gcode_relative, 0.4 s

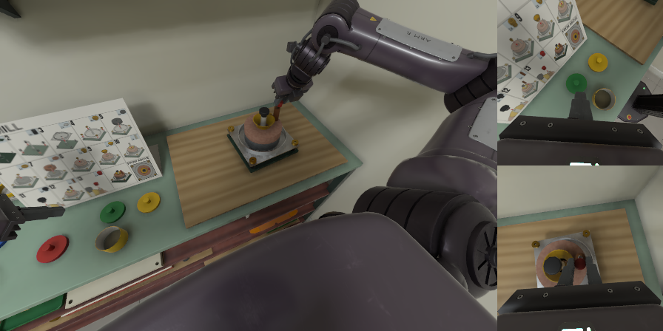R 546 -385 1082, 49 -5 -87, -12 -99 0, 21. L 482 340 1017, 25 -43 -87, -87 -50 0, 0. Base. Head -27 54. Camera 119 -33 1438, 51 -27 -82, -46 -89 0

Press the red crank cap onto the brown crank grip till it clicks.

T1 G91 G1 X11.7 Y-1.0 Z-4.2 A0.0 B0.0 C0.0 S0.0
